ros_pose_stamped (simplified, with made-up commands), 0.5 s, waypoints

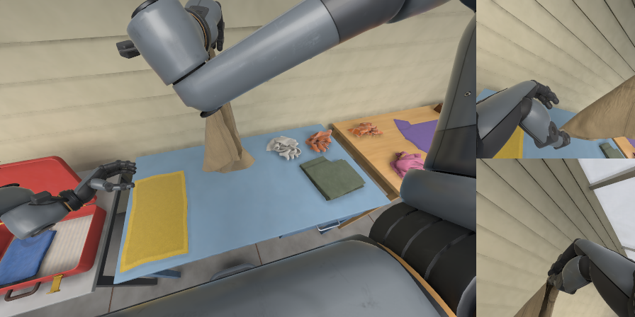R 577 -58 1556, 66 -24 -71, 63 -33 70, 0, tips 16 39 123, 24 49 124, 6 52 124, -13 48 121. L 489 261 1234, 8 -94 -34, -100 -8 1, 61, tips 17 -8 124, 27 -85 125, 6 -86 124, -16 -85 121. Base. Head -14 52. Camera 124 -19 1686, 60 -15 -78, -25 -97 0
right_pose: {position: {x: 0.5767, y: -0.0582, z: 1.5560}, orientation: {x: 0.780, y: 0.496, z: 0.235, w: 0.300}}
right_gripper: {position: 0.0000}
right_thumb: {thumb_x: 0.0157, thumb_y: 0.0394, thumb_z: 0.1230}
right_index: {index_x: 0.0237, index_y: 0.0491, index_z: 0.1244}
right_middle: {middle_x: 0.0056, middle_y: 0.0518, middle_z: 0.1242}
right_ring: {ring_x: -0.0126, ring_y: 0.0475, ring_z: 0.1213}
left_pose: {position: {x: 0.4894, y: 0.2612, z: 1.2340}, orientation: {x: 0.604, y: -0.553, z: 0.421, w: 0.390}}
left_gripper: {position: 0.0610}
left_thumb: {thumb_x: 0.0170, thumb_y: -0.0078, thumb_z: 0.1240}
left_index: {index_x: 0.0271, index_y: -0.0852, index_z: 0.1246}
left_middle: {middle_x: 0.0056, middle_y: -0.0855, middle_z: 0.1244}
left_ring: {ring_x: -0.0160, ring_y: -0.0849, ring_z: 0.1214}
base: {forward: 0.0000, left: 0.0000, turn_left: 0.000}
head: {pan: -0.250, tilt: 0.901}

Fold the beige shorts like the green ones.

right_pose: {position: {x: 0.5788, y: -0.0595, z: 1.5564}, orientation: {x: 0.854, y: 0.394, z: 0.212, w: 0.266}}
right_thumb: {thumb_x: 0.0205, thumb_y: 0.0666, thumb_z: 0.1101}
right_index: {index_x: 0.0223, index_y: 0.0328, index_z: 0.1167}
right_middle: {middle_x: 0.0056, middle_y: 0.0443, middle_z: 0.1205}
right_ring: {ring_x: -0.0131, ring_y: 0.0481, ring_z: 0.1208}
left_pose: {position: {x: 0.4890, y: 0.2613, z: 1.2340}, orientation: {x: 0.604, y: -0.553, z: 0.421, w: 0.390}}
left_gripper: {position: 0.0612}
left_thumb: {thumb_x: 0.0169, thumb_y: -0.0079, thumb_z: 0.1240}
left_index: {index_x: 0.0270, index_y: -0.0850, index_z: 0.1244}
left_middle: {middle_x: 0.0056, middle_y: -0.0855, middle_z: 0.1239}
left_ring: {ring_x: -0.0163, ring_y: -0.0851, ring_z: 0.1214}
